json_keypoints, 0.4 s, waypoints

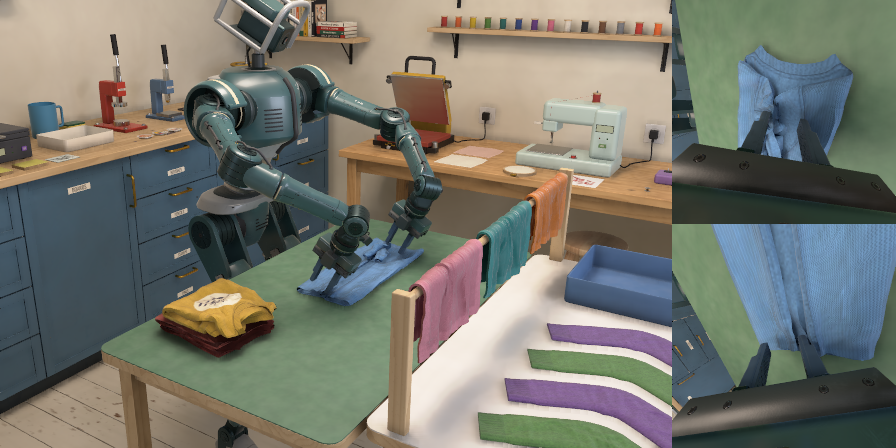R 430 -264 817, -48 0 -88, 88 1 -48, 39. L 465 63 823, -45 2 -89, 89 -7 -45, 39. Base. Camera 1333 -1582 1534, -52 79 -33, 84 55 0
{"right": {"points": [487.6, -264.1, 922.1, 404.4, -264.4, 830.7, 456.6, -263.9, 802.5]}, "left": {"points": [518.8, 59.6, 929.7, 490.8, 60.5, 809.3, 438.2, 64.6, 836.2]}, "base": [0.0, 0.0, 0.000]}

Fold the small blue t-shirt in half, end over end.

{"right": {"points": [453.0, -211.8, 999.2, 407.3, -200.8, 884.8, 462.9, -219.8, 876.2]}, "left": {"points": [531.2, 72.7, 982.5, 533.7, 60.5, 859.5, 481.5, 86.5, 870.2]}, "base": [0.1, 0.1, 0.000]}
